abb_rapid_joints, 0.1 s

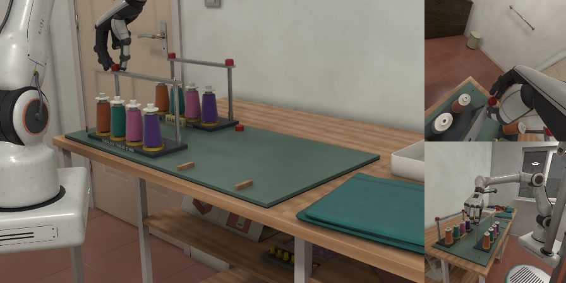R joints -56 19 83 12 86 -113, 270 552 224, 1 0 -100, -69 72 -1, 34, tips 21 39 176, 34 94 179, 8 94 178, -14 57 93, -30 56 85. Torso joints 424. Base. Camera 281 -1173 466, 15 95 -28, 99 -17 -3
MoveAbsJ [-56.2,19.4,82.7,12.3,86.2,-112.7], vmax, fine, tool0;
g_MoveTo 33.6;
Set_thumb [20.8,39.2,176.3];
Set_index [34.3,94.3,178.5];
Set_middle [8.4,94.0,177.9];
Set_ring [-13.9,57.4,93.3];
Set_little [-30.0,55.7,84.8];
Set_torso [424.5];
Set_base [0.0,0.0,0.0];

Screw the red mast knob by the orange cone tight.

MoveAbsJ [-56.5,29.1,69.1,2.1,107.8,-135.7], vmax, fine, tool0;
g_MoveTo 33.7;
Set_thumb [20.6,39.1,175.9];
Set_middle [8.4,94.4,177.9];
Set_ring [-14.0,57.4,92.7];
Set_little [-29.5,55.7,84.8];
